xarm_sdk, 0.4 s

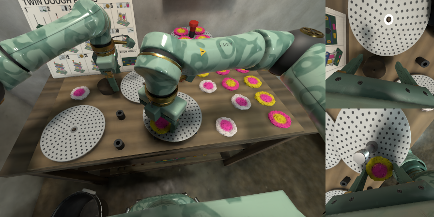R 388 -29 86, -1 0 -100, -70 -71 1, 72. L 609 129 70, 0 0 -100, -100 -1 0, 92. Base. Head -7 56. Camera 206 -8 430, 55 -7 -83, -12 -99 0
right.set_servo_cartesian([387.5, -28.6, 85.8, 179.4, 0.2, -44.4])
right.set_gripper_position(558)
left.set_servo_cartesian([608.6, 129.4, 69.6, -180.0, 0.1, -89.5])
left.set_gripper_position(708)
base.move(0.0, 0.0, 0.0)
head.move(-6.9, 56.2)

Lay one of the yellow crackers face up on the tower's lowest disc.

right.set_servo_cartesian([390.0, -26.5, 72.0, 179.8, 0.3, -44.5])
right.set_gripper_position(543)
left.set_servo_cartesian([608.4, 129.2, 69.8, -180.0, 0.1, -89.5])
base.move(-0.1, 0.0, 0.0)
